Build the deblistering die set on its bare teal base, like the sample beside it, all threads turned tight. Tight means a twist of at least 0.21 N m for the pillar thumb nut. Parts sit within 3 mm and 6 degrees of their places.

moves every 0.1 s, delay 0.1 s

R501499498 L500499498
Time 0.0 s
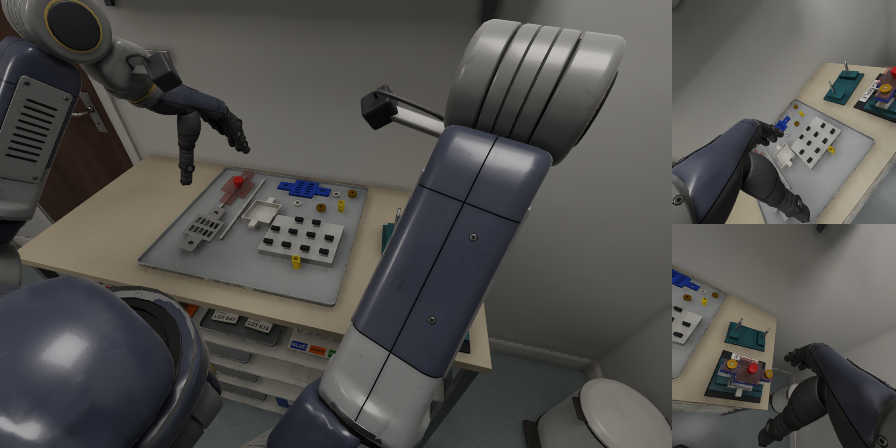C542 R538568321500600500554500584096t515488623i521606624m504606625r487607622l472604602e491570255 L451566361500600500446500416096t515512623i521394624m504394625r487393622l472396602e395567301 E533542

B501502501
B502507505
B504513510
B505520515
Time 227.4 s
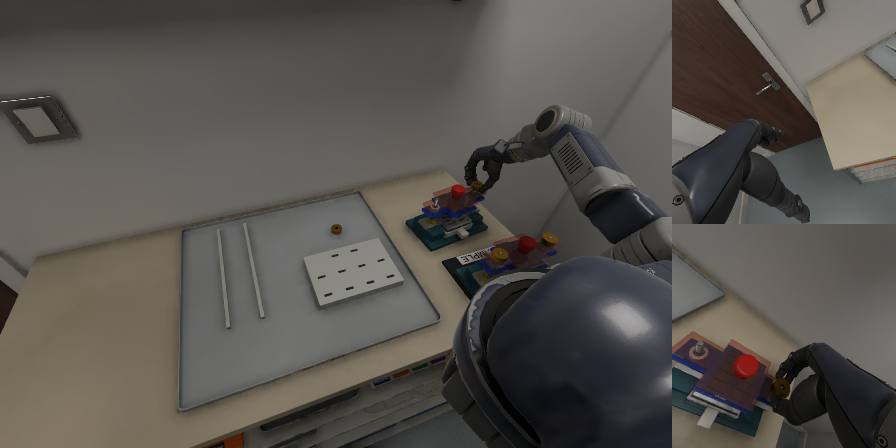C544 R590619409501600500479500598022t516529624i524566625m506566625r491540558l479539553e600573306 L359564236500600500556500417096t515512623i521394624m504394625r487393622l472396602e392566161 E466544

R500499499500542501500r499501499l500501499e497510502
R500499499500544500500t501518495i498491498m499489496r499501499l500501499e490515512
R501499499500547500500t502516495i498492498m500489496
R501499499500549500500t502515496m501491496r500501499l500501499
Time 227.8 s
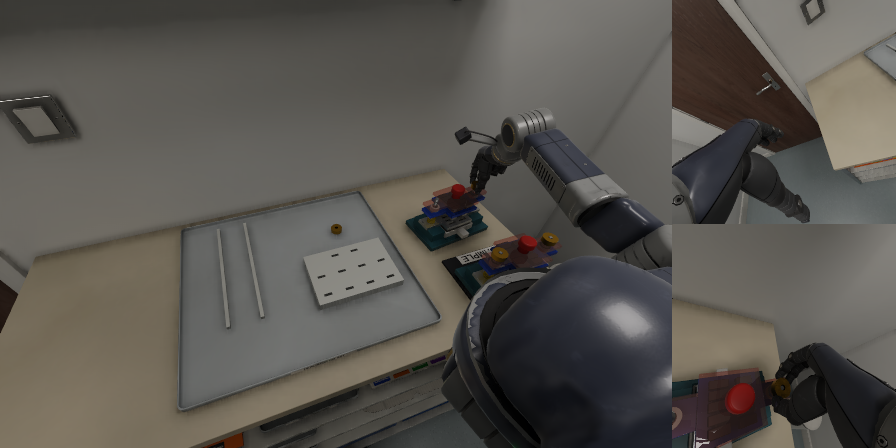C544 R590619408500600500549500587021t514529624i524565625m505566625r490541557l478541552e597576309 L359564236500600500556500417096t515512623i521394624m504394625r487393622l472396602e392566161 E466544

R501499499500551500500t501509498i499495499m501494498r500501499e476491535
R501499499500551500500t501508498i499496499
R501499499500551500500t501508498m500495498r500502499
R501499499500551500500t501507498i499497499r500501500e456486541
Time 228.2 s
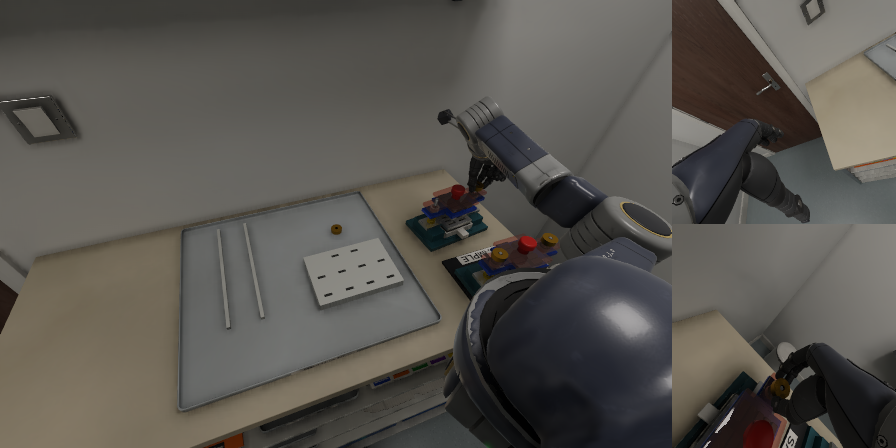C544 R590619409500600500592500538022t515528624i524565625m506566625r490542556l478542551e585574324 L359564235500600500556500417096t515512623i521394624m504394625r487393622l472396602e392566161 E466544

R500499498499536499500t500504499i500499499m500498499
Rt500501500i500501500m500501500r500499500
R501498498500489500500t500498500i500502500m500502500r500499500
R501498498501466500500t500497500i500503500m500503500e534504474
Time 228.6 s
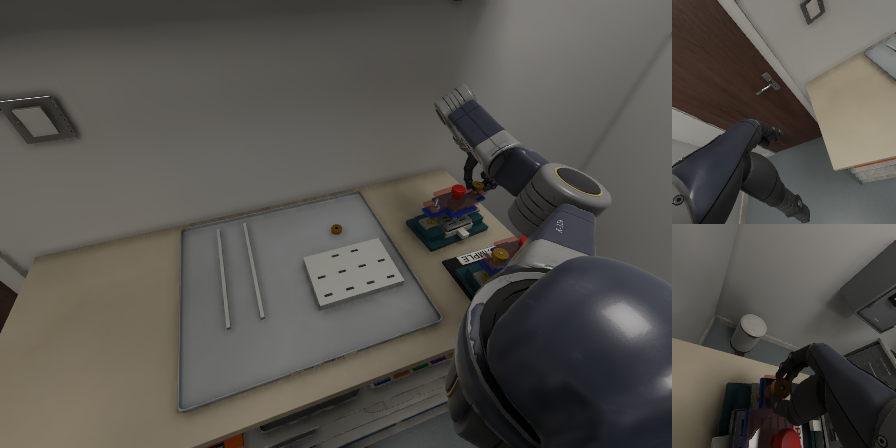C544 R590618408501600499600499505025t515527624i524567625m506567625r490542556l478542551e579571330 L359564235500600500556500417096t515512623i521394624m504394625r487393622l472396602e393566160 E466544

R501499498500454500500t500496500i500503500m500503500
R501500498500450501500
R500501499500448501500e532508462
R499500500500448500500r500499502l500499501
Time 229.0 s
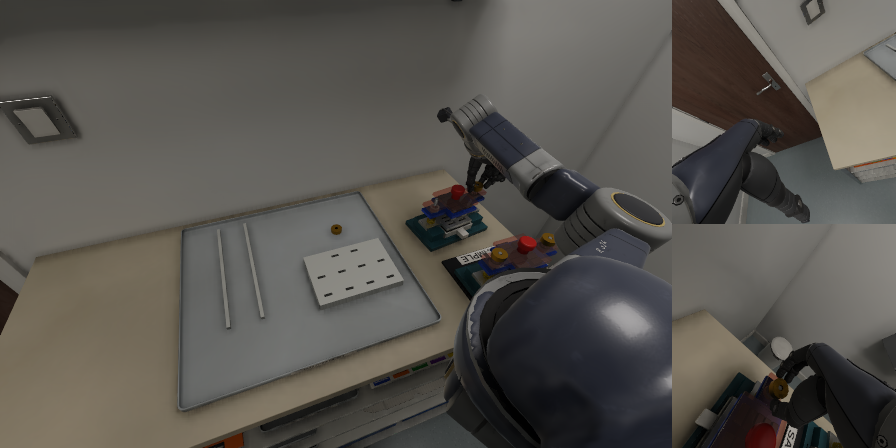C544 R590619409500600499578500562031t515524624i524569625m506570625r490542556l478542551e594574315 L359564235500600500556500417096t515512623i521394624m504394625r487393622l472396602e392566161 E466544

R499499500501451500500i500501500r500499506l501498505e518506472
R500499499501454501500l500499504e512504480
R501499499501457501500l500499503
R501498499501458501500r500500502l501498503
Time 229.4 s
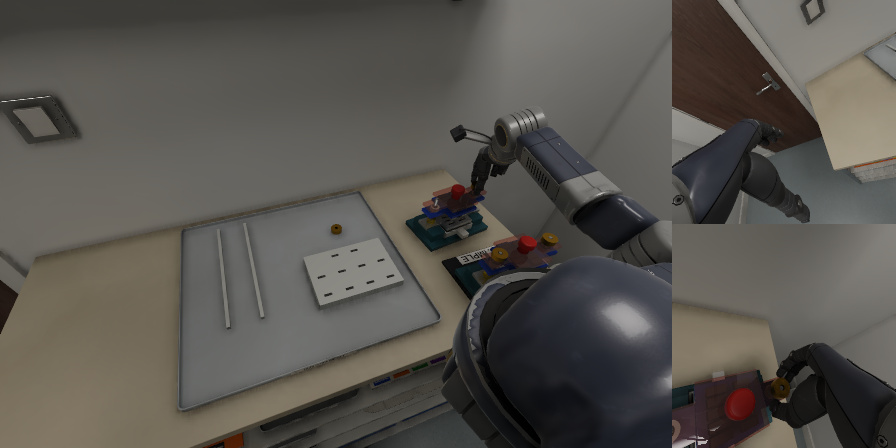C544 R590619408501600499518501598032t515523624i524570625m506570625r490541561l478540555e600576306 L359564236500600500556500417096t515512623i521394624m504394625r487393622l472396602e392566161 E466544

R500499499501459500500r500500502l501498503
R500500500501458500500e490501517
R501500500500456500500r500500502
R501498499500464500500t500505500i500496500m500495500r500500503l500501502
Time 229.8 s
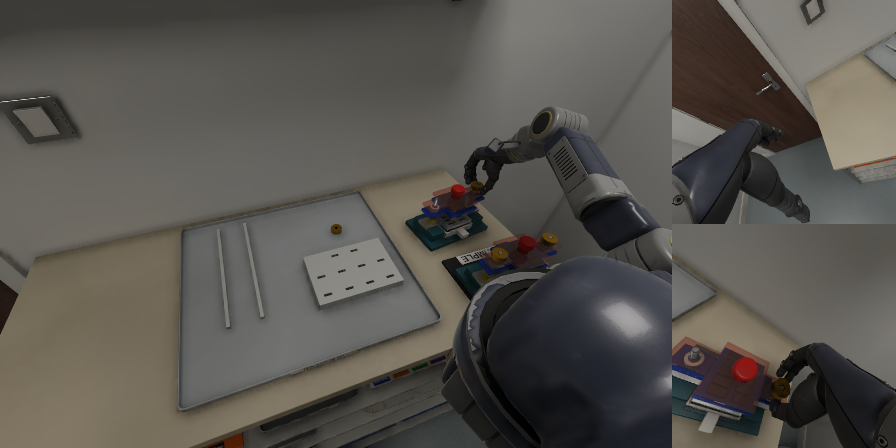C544 R590619409500600500457500590032t515523624i524570625m506570625r490541564l479538558e595577313 L359564236500600500556500417096t515512623i521394624m504394625r487393622l472396602e392566161 E466544

R499499499501481500500
Rm500495500
Rt500501499i499500500m500499499
R501500498500509500500t501510497i499497499m500496498r500500498l500500499
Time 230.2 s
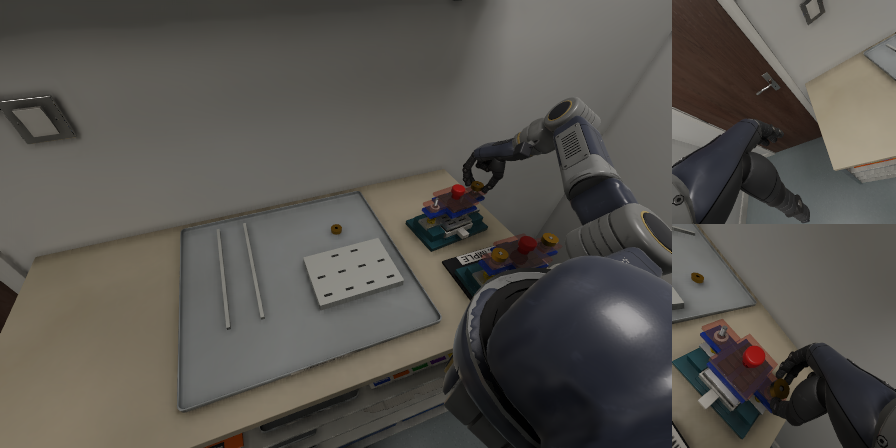C544 R590618409500600501436499576025t515526624i524567625m506566626r490541566l479539560e592575316 L359564235500600500556500417096t515512623i521394624m504394625r487393622l472396602e392566161 E466544

R501500499500527500500t501514496i499495498m500494497r500500497l501500497e516506477
R500499499500539500500t501511497i499495499
R499499498500542500500t502512497i499495499m500494498r500500497
R499499499500543500500t503516496i499492499m499493498r500500497l501500497e503512489
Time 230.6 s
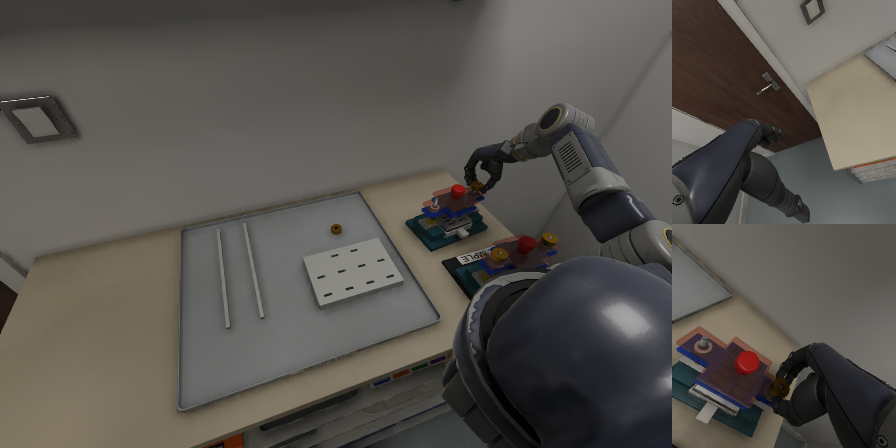C544 R590619409501600500480500598022t514529623i523566625m506565624r490541563l479539557e599577307 L359564236500600500556500417096t515512623i521394624m504394625r487393622l472396602e392566161 E466544

R499499499500545500500t504518495i499491498m499491497e492525501
R499499500500547500500t504520493i499489497m499490496r500500497e484526511
R499499500500549500500t504521493m500490496r499500497l500500498
R500499500500551500500i498488496m500489496l500500498
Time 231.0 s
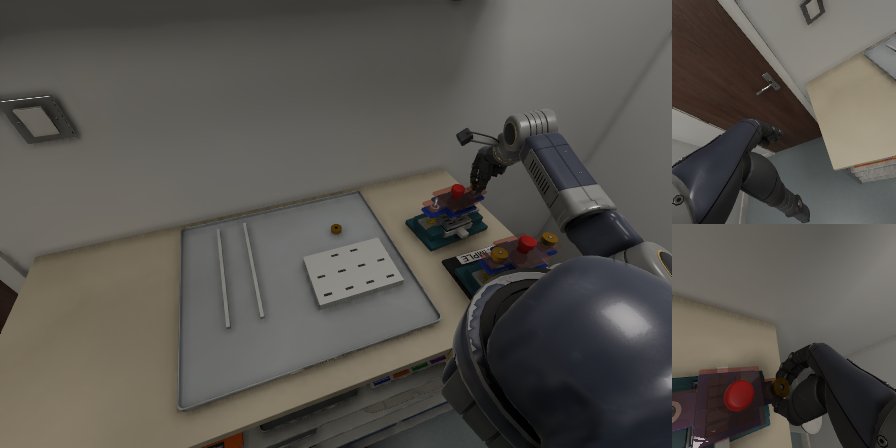C544 R590619409501600500539500592020t514529623i524566625m506564624r491540560l480539555e594585310 L359564236500600500556500417096t515512623i521394624m504394625r487393622l472396602e392565161 E466544

R500499500500551500500t504519494i498490497m500491497r500501497
R500499500500551500500t504518495i499491498r500501498l500501498e472488536
R500499500500552500500t504516496i499492498m500493498r500501498e467481539
R501499500499552500500t503514496i499494498m500494498
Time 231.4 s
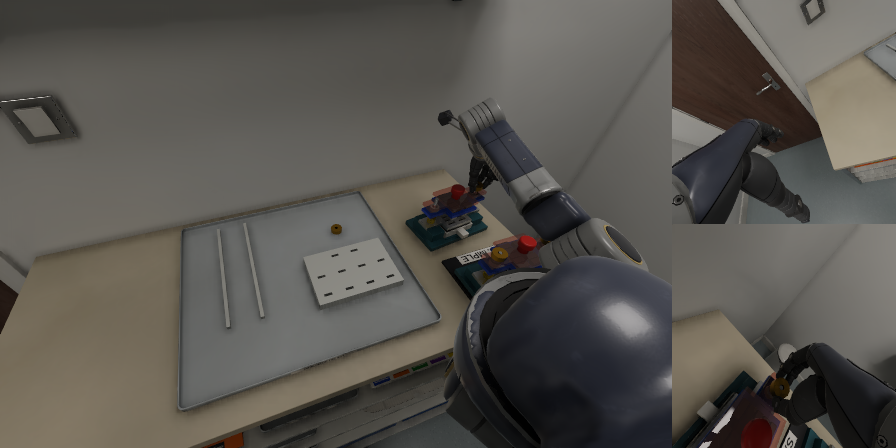C544 R590619409500600500595500531021t514528624i524565625m506563625r490541557l479540552e583581325 L359564236500600500556500417096t515512623i521394624m504394625r487393622l472396602e392566161 E466544

R500499499499538500500t502507498i499497499m500497499
R500499499499518499500t500501500i500501500m500501500r500500501l500499501
R501499499500493500500t501499500i500502500m500501500e508499495
R501499499500469500500t501498500i500503500m500503500
